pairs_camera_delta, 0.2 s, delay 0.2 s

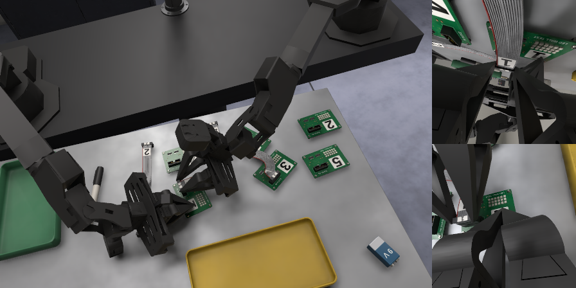R -54 123 665, 71 6 70, 45 73 -52, 0. L -66 76 669, -70 57 42, 31 78 -54, 24. Camera 630, -9 -55 -83

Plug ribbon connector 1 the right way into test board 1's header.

R: position x=+0 y=+0 z=+0 rotation rx=+0.0 ry=+0.0 rz=-0.1 | L: position x=+0 y=+0 z=+2 rotation rx=-0.1 ry=-0.1 rz=+0.4 grip=-10
